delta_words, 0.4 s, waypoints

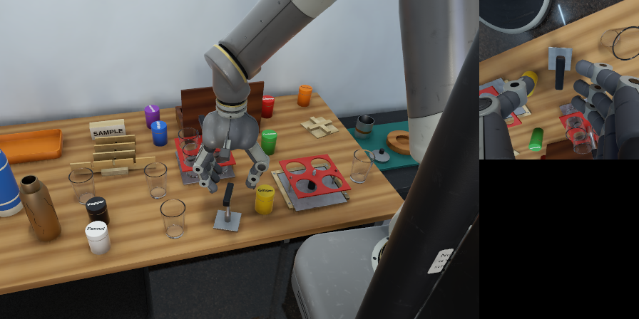R 4 612 678, 1 100 0, -99 1 15, 58, tips 0 -49 176, 30 31 178, 0 32 178, -30 32 178. Base. Camera 761, 3 64 77, 100 -4 0

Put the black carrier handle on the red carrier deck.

R left 1 down 6 tipaway 0 close 22t500516500i500496500m500494500r500494500 B500500500
